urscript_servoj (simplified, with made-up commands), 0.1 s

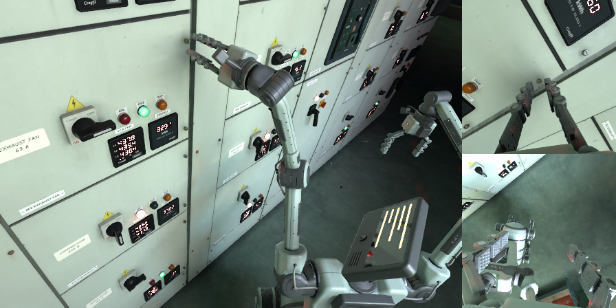R joints 165 17 -146 59 -25 115 -160, 467 -215 1165, 0 0 -100, 0 -100 0, 116. L joints 146 4 27 52 119 84 40, 361 557 1531, 71 71 -1, 27 -26 93, 26. Torso joints 168. Camera -320 511 1805, 74 -8 -67, -1 -99 12
right: servoj([2.8798, 0.2993, -2.5535, 1.0304, -0.4337, 2.0106, -2.8000])
right: rq_move(0)
left: servoj([2.5553, 0.0776, 0.4724, 0.8991, 2.0727, 1.4703, 0.7060])
left: rq_move(199)
set_torso([0.168])

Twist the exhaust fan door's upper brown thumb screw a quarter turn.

left: servoj([2.5493, 0.0972, 0.4846, 0.8710, 2.0862, 1.4323, 0.7146])
